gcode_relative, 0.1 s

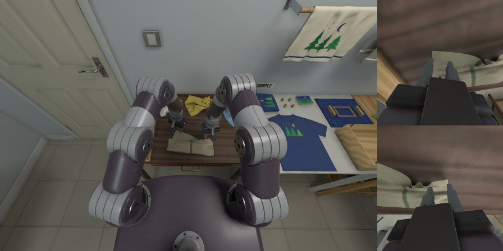R 442 -120 836, 0 0 -100, 20 -98 0, 32. L 487 65 835, 1 0 -100, -47 -88 -1, 32. Base. Head 0 57. Camera 13 0 1618, 54 0 -84, 0 -100 0

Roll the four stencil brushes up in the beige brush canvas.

T1 G91 G1 X0.0 Y0.4 Z-5.7 A0.0 B0.0 C-1.1 S32.2
T2 G91 G1 X0.9 Y-0.4 Z-5.4 A-0.2 B-0.2 C0.9 S32.0
